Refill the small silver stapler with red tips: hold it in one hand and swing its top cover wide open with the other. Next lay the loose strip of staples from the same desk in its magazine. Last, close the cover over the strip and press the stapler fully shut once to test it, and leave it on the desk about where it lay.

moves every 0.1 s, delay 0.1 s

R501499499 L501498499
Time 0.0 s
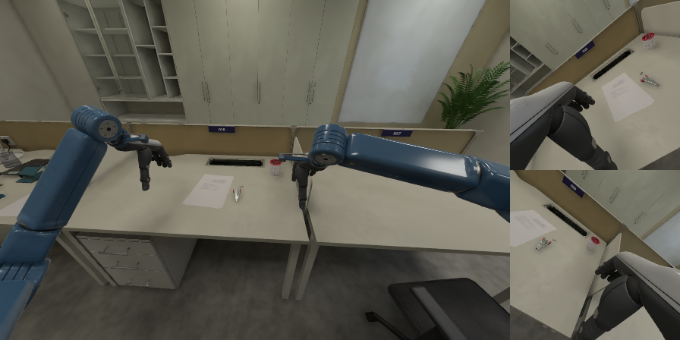C532 R546605381500600499506501600136t521485675i530648677m506649678r482650673l460647646e650557310 L402594395500600500494500400136t521515675i530352677m506351678r482350673l460353646e355610297

Li499500500m500502500
Li497500500m500527498r500515502l500503502
Li494500500m500563479r501559491l502531509
Li493500499m502576446r502583458l509576494
Lm503553440r503569425l510585454
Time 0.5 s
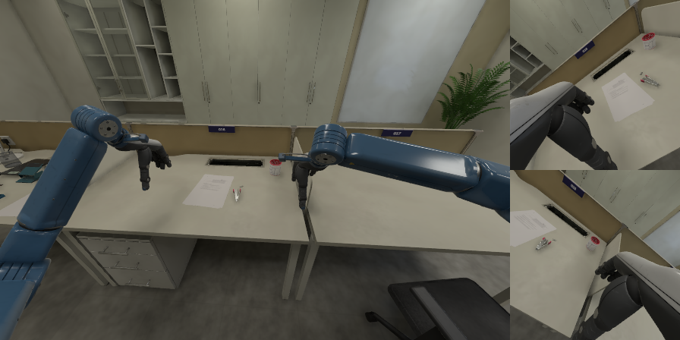C532 R546605381501600499506501600136t521485675i530648677m506649678r482650673l460647646e650557310 L402594395501600500494500400109t521516675i524353677m506417653r483413659l464394654e355609297

Lm502521458r502530436l506552436
Lm501504485l501513452
Lm501501491r501500492l500500482
Lr501500497l501500497
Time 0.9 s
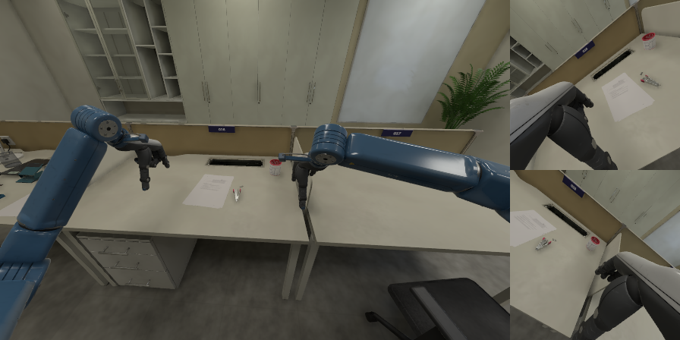C532 R546605381501600499506501600136t521485675i530648677m506649678r482650673l460647646e650557310 L402594395501600500494500400097t521516675i522357678m508438612r485443596l469446590e355609297

Ri499500500m500497500 Lm500500495l501500497
Ri497500500m500473498r500485502l500497502 Ll501500497
Ri494500500m501438479r501441491l502469509 Ll501500497
Ri493500499m502424446r502417458l509424494 Ll501499498
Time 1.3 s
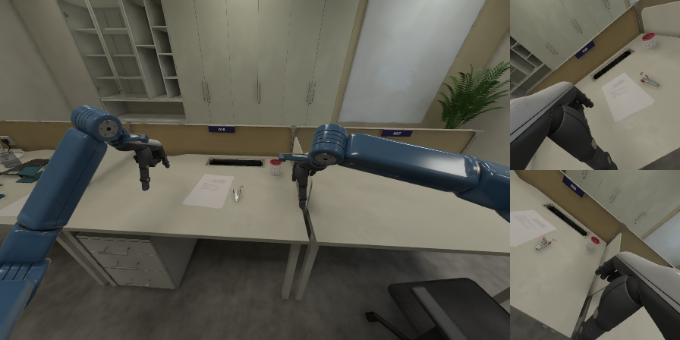C532 R546605381501600499506501600126t521485675i527648677m506615673r482624674l461637651e650557310 L402594395501600500494500400097t521516675i522357678m509438605r486443594l470446586e355609297

Rm503447440r503432425l510415454 Ll500499499
Rm502479458r502470436l506448436 Ll500499499
Rm501496484l501487452
Rm500499491r501500492l500500482
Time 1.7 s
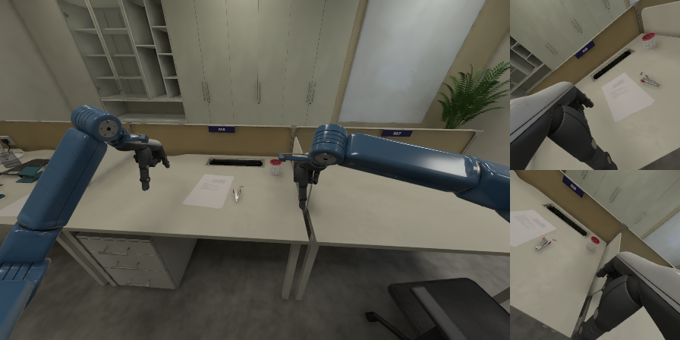C532 R546605381501600499506501600097t521484675i522643678m509562612r485557597l469554593e650557310 L402594395501600500494500400097t521516675i522357678m509438605r486443594l470445585e355609297

Ri500501500r501500497l501501492 L501499499i500499500
R497501502500500502500t500503501i500498500l501501495 L507504503500500498500t500497501i500502500e499498500
R490503507501501505500t500507501i500494500 L517511510500500495500t500493501i500506500e499498501
R484506512501501508500t500510501i500491500m500500499 L527517517500500491500t500490501i500509500e509507506
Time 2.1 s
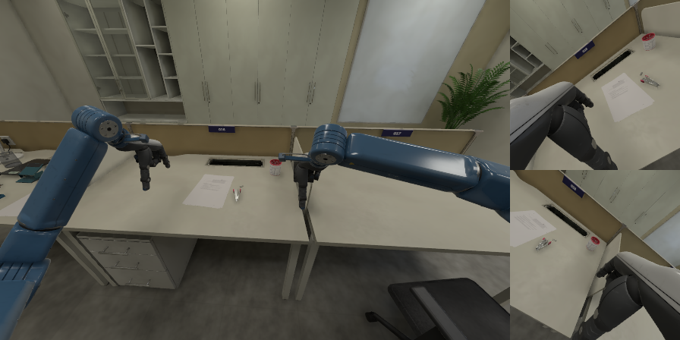C532 R545606382499600499506501600094t522486676i522641678m509562606r486557594l470555585e649558311 L404596397502600500494500400095t522514676i522359678m509438605r486443594l470445585e355609297

R480508516502501510500t500510501i500491500 L534522522500500489500t500490501i500505500
R479508517502501511500t500510500i500491500 L538524524500500488500t500490500i500505500
R478508517502502511500t500510500i500490500 L538525524500501487500t500495500i500504500
R478508517502502511500t500511500i500490500 L538525524500500487500t500496500
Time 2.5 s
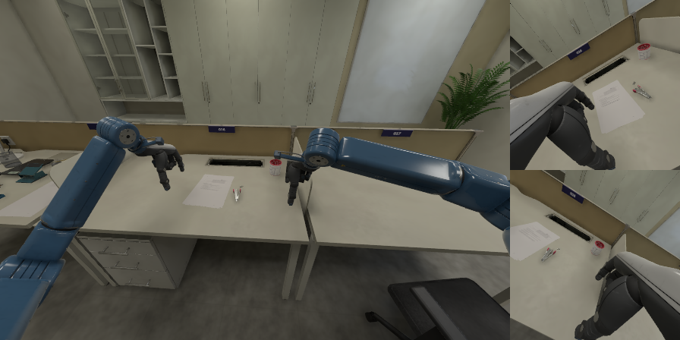C532 R535609389485599501508500600074t522500677i522629678m509562605r486557594l470555585e645564314 L418605406518598498494499400077t522500677i522367678m509438605r486443594l470445585e364617302

R477509517502502511500t499510500i499490500 L538525524500500487500i500502500
R478509517502502512500t499511500i499490500 L538525524500500488500t500493501i500507501m500500498r500499498l500499498
R478508517503502512500t500510500i500489500 L538525524501500488500t500501500i499500500m500501500r499500500l500500499
R478509516503501512500t500510500i500489500 L538526524501499487500t500496500i500505500m500500499r500500499l500500499
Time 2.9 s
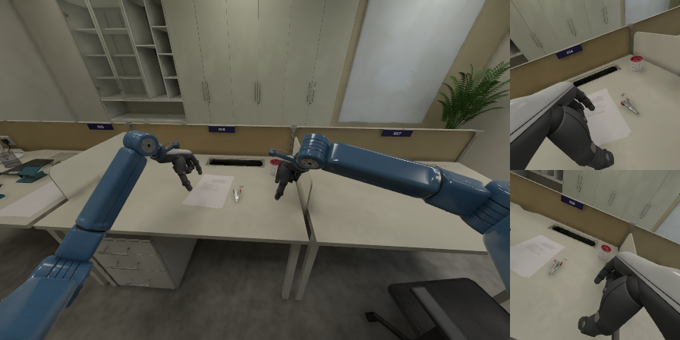C532 R523614398468595503511500599051t521515677i521614678m509562605r486557594l470555585e641571316 L437617418537593496493499400069t522496677i522373679m509438604r486443593l470444584e376625306

R478509517502502511500t500510500i500489500 L538526524500499487500t500502499i500497499m500500501r500500501l500500501
R477509517502502511500t500510500i500495500 L538526524500500487500
R477509517503502512500t500510500i500494500 L538525524501500488500
R477509517503502512500t500499500i500497500 L537526524501499488500
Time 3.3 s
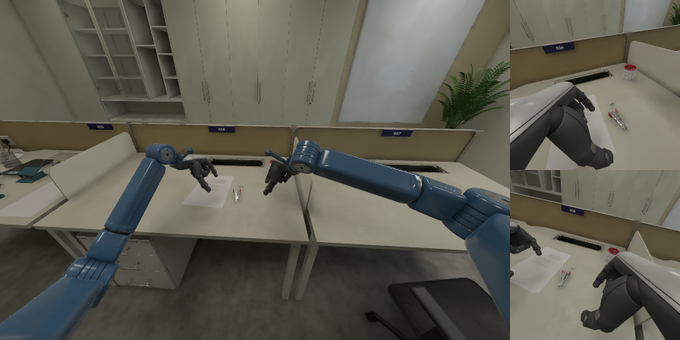C532 R513617405456590505512500599036t521526677i521605678m509562605r486557594l470555585e636579319 L451627428552585494492498400072t522497677i522371678m509438605r486443593l469444585e389633309

R477509517502502512500t501504499i501490499m500500498r500501498l500501498 L538527523501499487500
R477509517502502511500t500502500i499498500m500500501r499500500l501500500 L535532519501499489500
R477510517503502511500t500503500i500498500m500500501 L530538513501499493500
R481508514502502510500t500507499i500495499m500500499r500500499l500500499 L523535506501499496500
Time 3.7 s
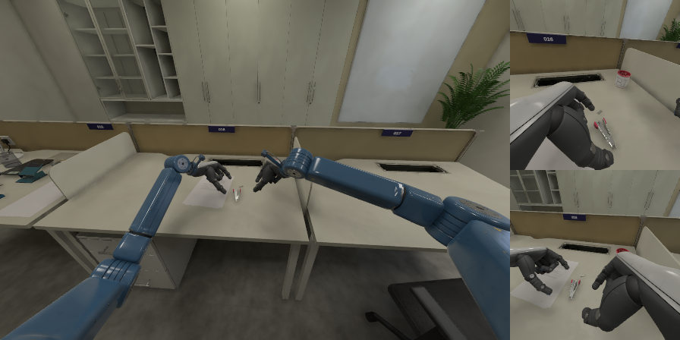C532 R503621412443582508514500599029t521530677i522599678m509561605r486557593l470556584e630587321 L466639437565576494491499400072t522498676i522370678m509438605r486443594l469444585e401638310

R486505509502502508500t500502500i500501500m500501500r500501500l500500501 L515527501
R493501505m500500501r500500501l500500501 L507514499
Rr500500501 L503505498
hold
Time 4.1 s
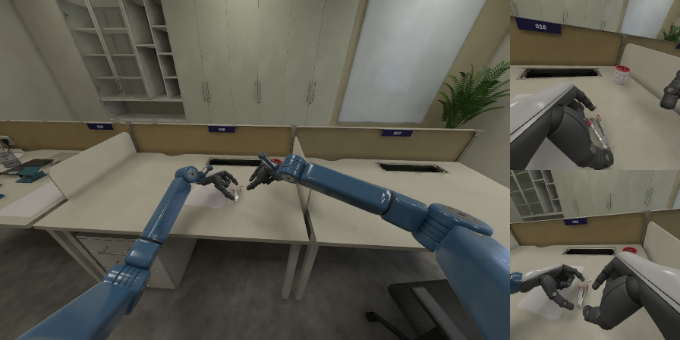C532 R497623416436576510516500599027t521532677i522600678m509562605r486557594l470555585e628591321 L472650438567574494492500400072t522498676i522370678m509438605r486443594l469444585e404642308

hold
hold
hold
L500498499
R500498498 L500497499
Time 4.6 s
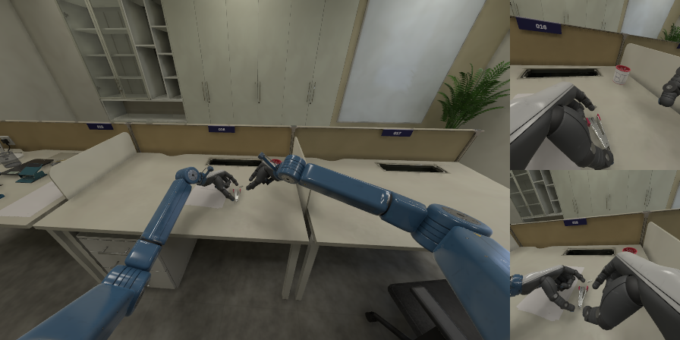C532 R497623416436576511516500599028t521532677i522600678m509561606r486557594l470555585e628591321 L472650438567574495492500400072t522498676i522370678m509438605r486443594l469444585e404642308

hold
hold
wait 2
L501501499
R500498499 L502503499
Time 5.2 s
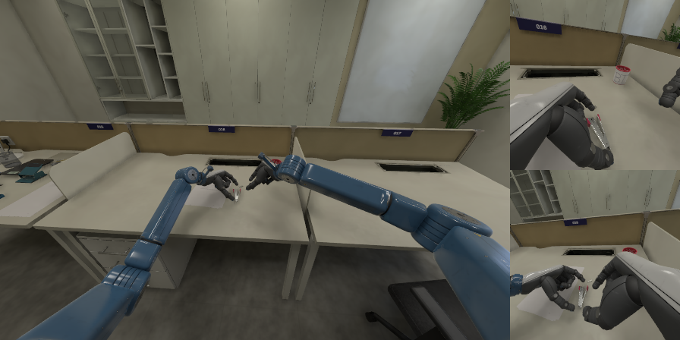C532 R497623416436576511516500599028t521532677i522600678m509561606r486557594l470555585e628591321 L472650438567574495492500400072t522498676i522370678m509438605r486443594l469444585e404642308

L503504500
L504503500
L504503500
L503504500
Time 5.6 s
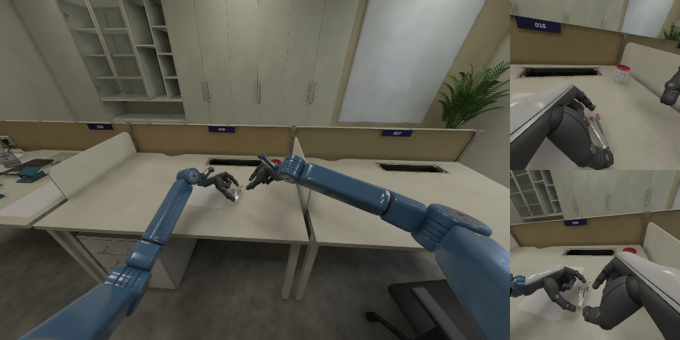C532 R497623416436576511516500599028t521532677i522600678m509561606r486557594l470555585e628591321 L473651439567574495492500400072t522498676i522370678m509438605r486443594l469444585e405642308

L503504500
L503504500
L503504500
L503504500
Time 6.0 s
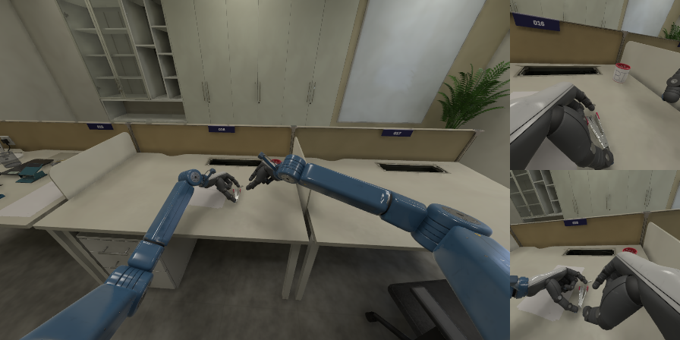C532 R497623416436576511516500599028t521532677i522600678m509561606r486557594l470555585e628591321 L474654439567574495492500400072t522498676i522370678m509438605r486443594l469444585e406643308

L503503500
L502504500
L501504499
L501505499
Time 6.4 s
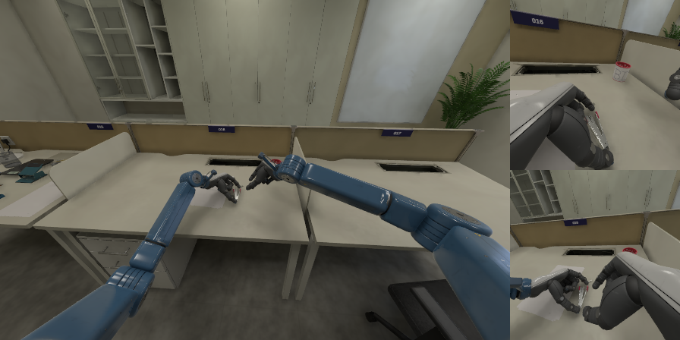C532 R497623416436576511516500599028t521532677i522600678m509561606r486557594l470555585e628591321 L475656439567574495492500400072t522498676i522370678m509438605r486443594l469444585e407643308

L501504499
L500499499
L501498499t498499500i499499500
hold
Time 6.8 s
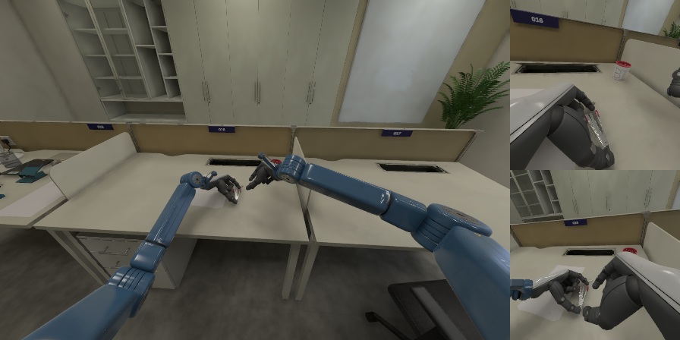C532 R497623416436576511516500599028t521532677i522600678m509561606r486557594l470555585e628591321 L475657440567574495492500400073t523498676i522370678m509438605r486443594l469444585e407643308

Lt498499500
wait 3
L500498499
Lt498499500
Lt498499501
hold
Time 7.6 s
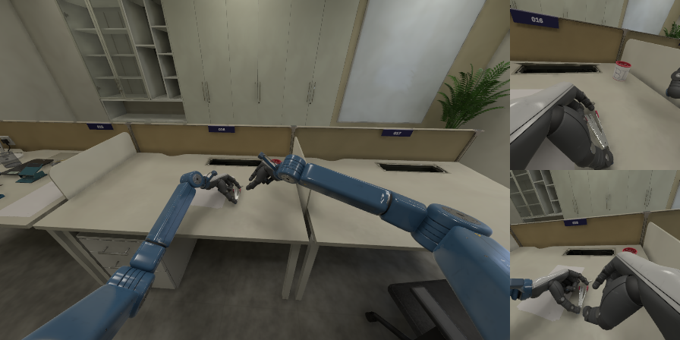C532 R497623416436576511516500599028t521532677i522600678m509561606r486557594l470555585e628591321 L475656439567574495492500400073t521497676i521369678m509438605r486443594l469444585e407643308

hold
Lt499500500i500503500
Lt500497499i500507500
Lt500493499i500509500
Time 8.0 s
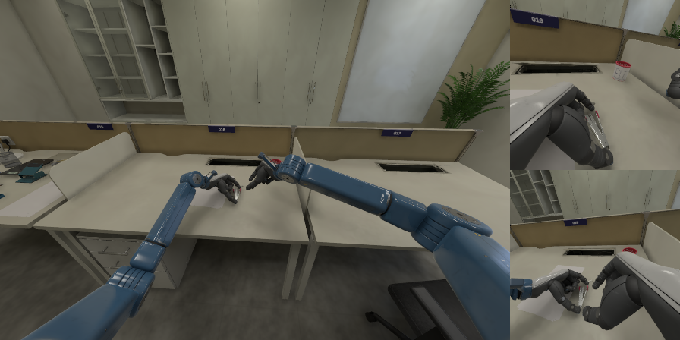C532 R497623416436576511516500599028t521532677i522600678m509561606r486557594l470555585e628591321 L475656440567574495492500400070t521497677i521373678m509438605r486443594l469444585e407643308

Lt500490499i500510500
Lt500490500i500510500
Lt500489500i500506500
Lt500498500i500503500
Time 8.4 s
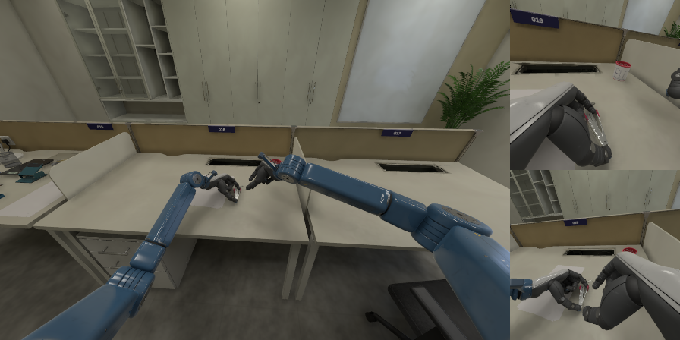C532 R497623416436576511516500599028t521532677i522600678m509561606r486557594l470555585e628591321 L475656439567574495492500400057t522488676i521382678m509438605r486443594l469444585e407643308

Lt500493500i501508500m500500497r500500498l501500498
Lt500489500i501513500m500501495r500500496l501499496
Lt500486500i501514500r500500496
Lt500484499i501515499m500500495r500500496l501499496
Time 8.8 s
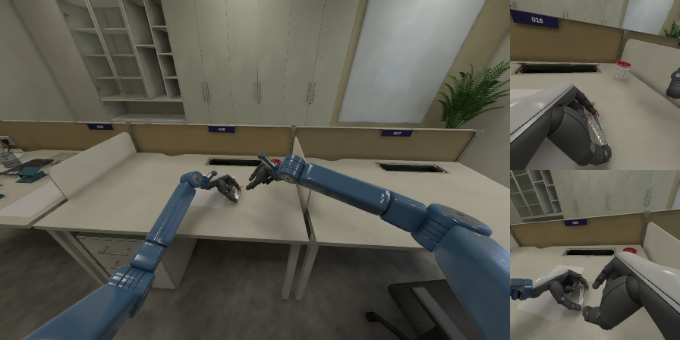C532 R497623416436576511516500599028t521532677i522600678m509561606r486557594l470555585e628591321 L475656439567574495492500400055t522487677i521384678m509439601r486443590l470443581e407643308

Lm500500496r500500496l501499497
Lm500500496r500500496l501499497
Lm500500496r500499496l500499497
Lm500500496r500499496l500500497
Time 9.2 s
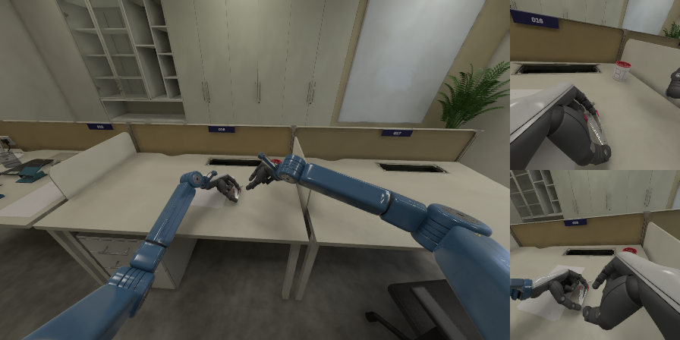C532 R497623416436576511516500599028t521532677i522600678m509561606r486557594l470555585e628591321 L475656439567574495492500400054t522487677i521384678m509439596r486442585l470442577e407643308

L501497499m501500496r499499496l500499497
L501490498503503503500m501499496r499499497l500499497
L502483497507507506500
L502484497510510508500m500498498r500498498l500499498
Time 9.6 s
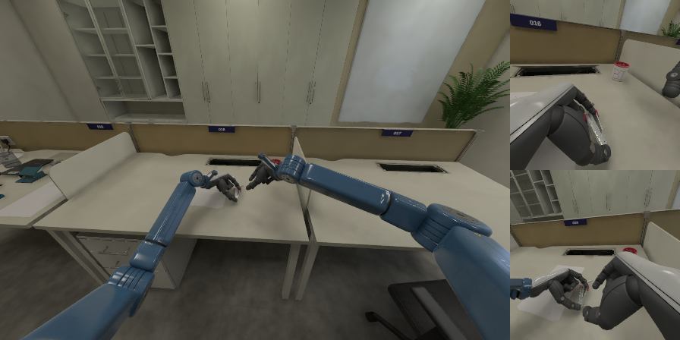C532 R497623416436576511516500599028t521532677i522600678m509561606r486557594l470555585e628591321 L475653439563577495487504401054t521486676i521384678m510438590r486441581l469441574e406642308

L502490496511511509500
L501494497512511509500
L502494497512512509500
L502494496512512509500
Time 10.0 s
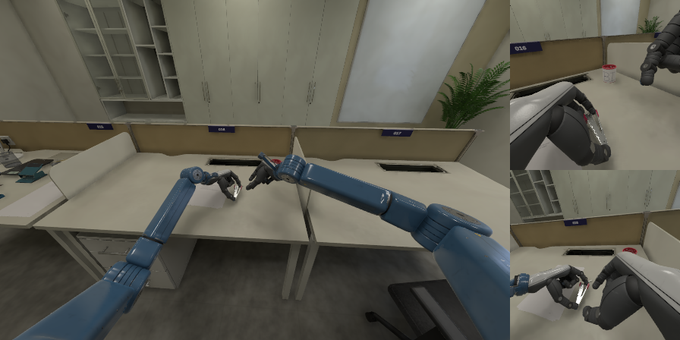C532 R497623416436576511516500599028t521532677i522600678m509561606r486557594l470555585e628591321 L475651438550587501467519408055t521486676i521384678m510436589r486440580l469440572e403640310

L503494496512512509500
L502494496512511509500
L502495496512511509500
L502496495512512509500
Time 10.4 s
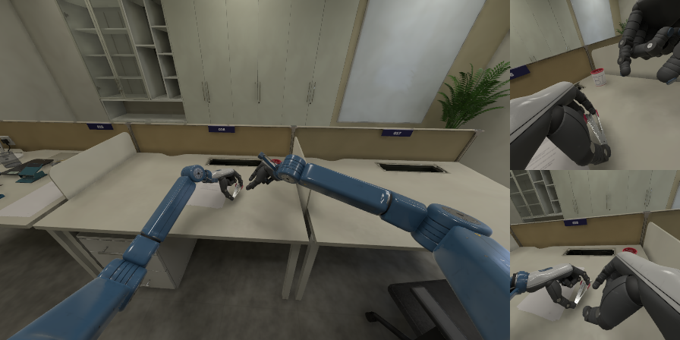C532 R497623416436576511516500599028t521532677i522600678m509561606r486557594l470555585e628591321 L475650437539592508451528417055t521486676i521384678m510436589r486440580l469440572e400638310

L502495495512512509500
L501496496512512509500
L501497496512512508500
L502498495512512508500
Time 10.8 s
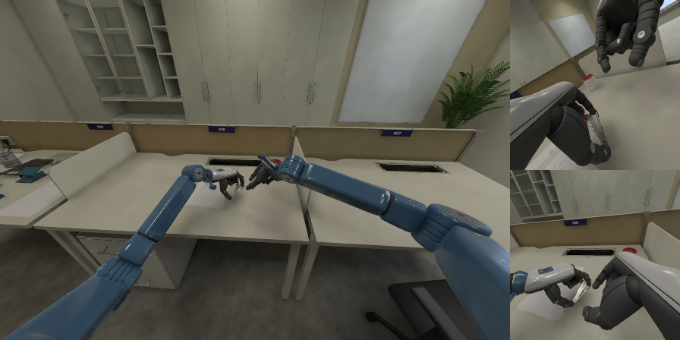C532 R497623416436576511516500599028t521532677i522600678m509561606r486557594l470555585e628591321 L475649437527594521432534436055t521486676i521384678m510436589r486440580l469440572e397636310

L502498495512511509500
L501498495511511509500
L501499495511512509500
L501500495512512509500
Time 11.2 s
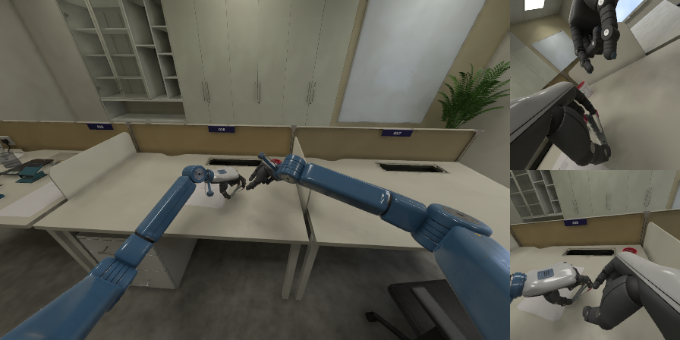C532 R497623416436576511516500599028t521532677i522600678m509561606r486557594l470555585e628591321 L475649436520593532419534452055t521486676i521384678m510436589r486440580l469440572e394635309

L501500496512511509500
L501502496512511509500
L501502496512512509500
L501502495511512509500
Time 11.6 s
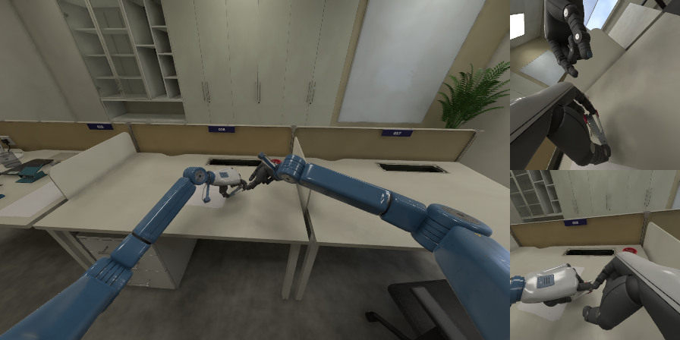C532 R497623416436576511516500599028t521532677i522600678m509561606r486557594l470555585e628591321 L475650435513587547407527475055t521486676i521384678m510436589r486440580l469440572e391634308

L501502495511512509500
L500503496512511509500
L499503496512511509500
L500503496511512509500
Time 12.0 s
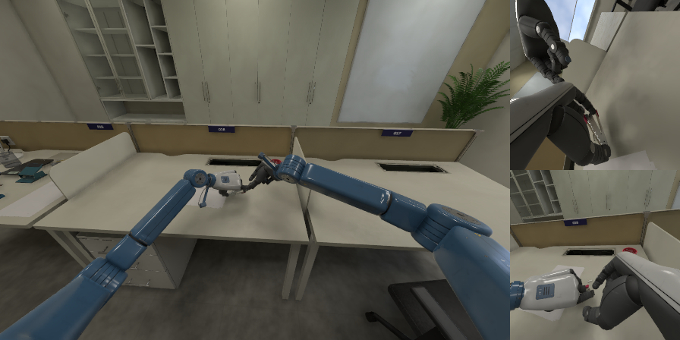C532 R497623416436576511516500599028t521532677i522600678m509561606r486557594l470555585e628591321 L475651434510580559402518492055t521486676i521384678m510436589r486440580l469440572e388633307

L500503496511512509500
L500504496512511509500
L499505496512511509500
L500507496509509507500
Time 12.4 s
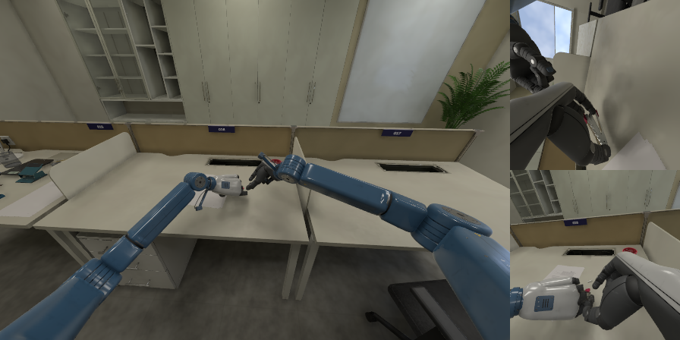C532 R497623416436576511516500599028t521532677i522600678m509561606r486557594l470555585e628591321 L475653434511570570401504511055t521486676i521384678m510436589r486440580l469440572e384633305

L500510497505506505500
L500507498
Lt502486500m500500499r499499499
L500498499500500500500
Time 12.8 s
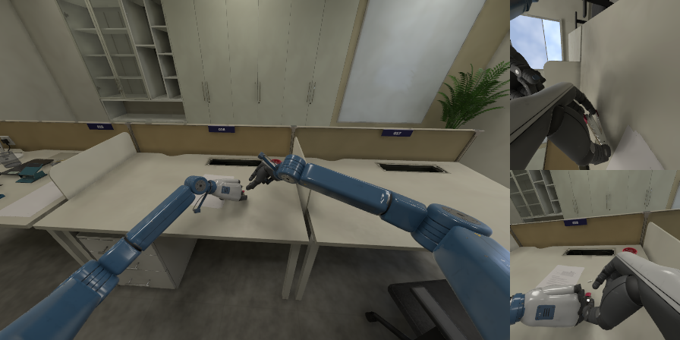C532 R497623416436576511516500599028t521532677i522600678m509561606r486557594l470555585e628591321 L475656433511568573401499517055t522486677i521384678m510436589r486440579l469440572e384633305

hold
hold
L500501499
L500503499501500500500
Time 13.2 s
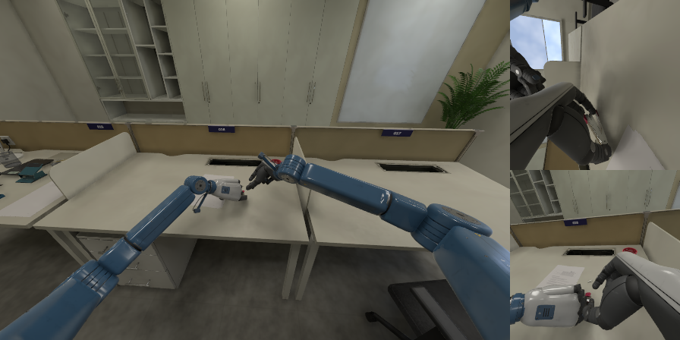C532 R497623416436576511516500599028t521532677i522600678m509561606r486557594l470555585e628591321 L475656433511567573401499517055t522486677i521384678m510436589r485439579l469440572e384633305

L501505499
L501505499
L500498499
Lt500485499
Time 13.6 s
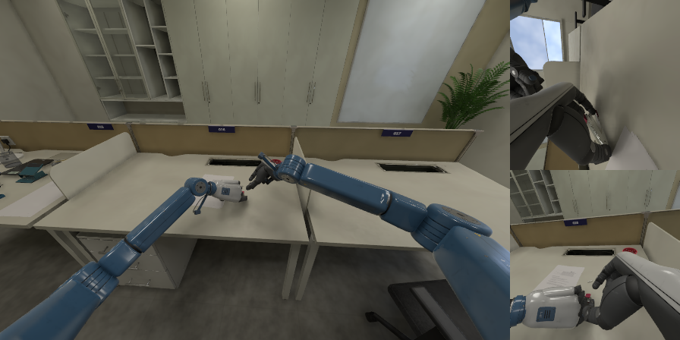C532 R497623416436576511516500599028t521532677i522600678m509561606r486557594l470555585e628591321 L475657433512567574401499517055t523487677i520385678m510436589r485439579l469440572e384634304

hold
hold
hold
hold
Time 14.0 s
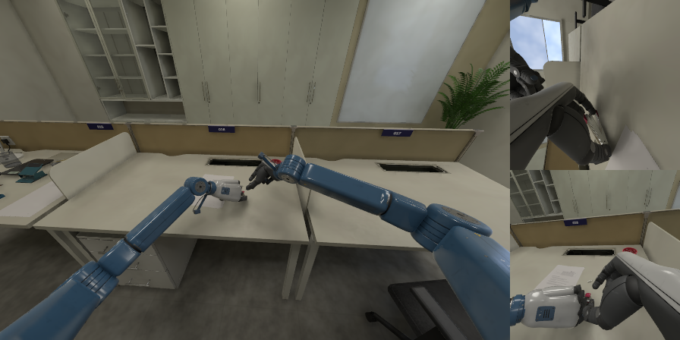C532 R497623416436576511516500599028t521532677i522600678m509561606r486557594l470555585e628591321 L475656433512567574401499517055t522486677i521385678m510436589r485439579l469440572e384633304

Lt499488499i501512499
L501499499t500495500i501505500
Lt501500500i500499500
Lt501500500
Lt500501500i500499500
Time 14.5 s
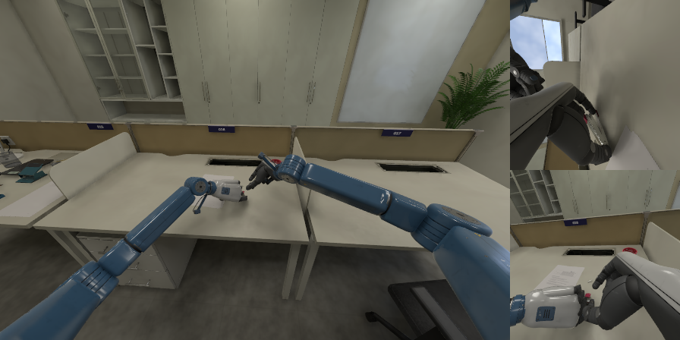C532 R497623416436576511516500599028t521532677i522600678m509561606r486557594l470555585e628591321 L475657433511567574401499517058t523488677i521383678m510436589r485439579l469440572e384633304

hold
Lt499502500i500498500
Lt499506500i500493500m500501503r500501502l500501502
Lt499510500i501488500m500501508r500501505l501503504
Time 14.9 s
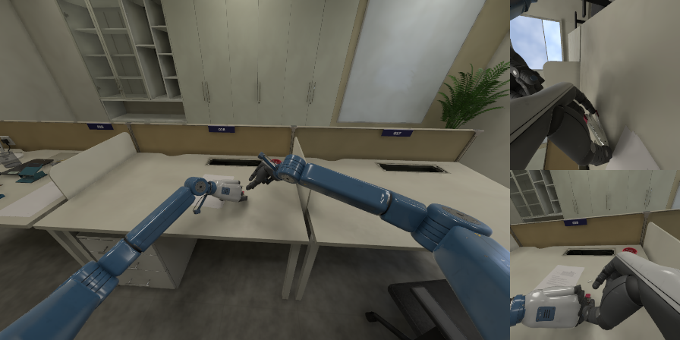C532 R497623416436576511516500599028t521532677i522600678m509561606r486557594l470555585e628591321 L475657433512567574401499517062t522491677i521380678m510437589r485440580l469440573e384633304

Li501486500m499501508r500502505l501503508
Lt500503500i501493500m499500509r500502509l501501504
Lt500499500i500499500m499500508l500500502
Li500503500m500501507r500499505l500500502
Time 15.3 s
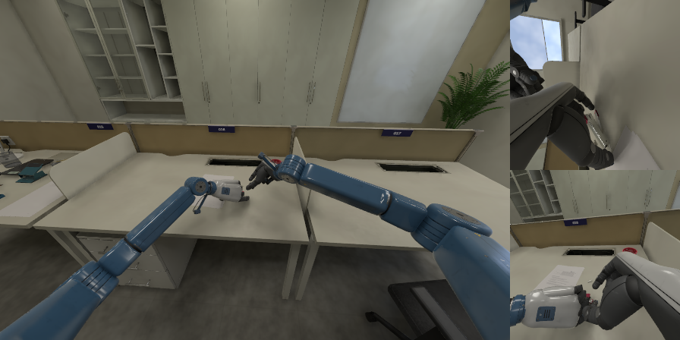C532 R497623416436576511516500599028t521532677i522600678m509561606r486557594l470555585e628591321 L475657433511567573401498517074t522498677i522368678m509438601r486443589l469443579e384633304

Lr500500503
Lm500500502r500500503l501500502
Ll501500502
Lr500501502l501500502
Ll500500502
Ll500501502
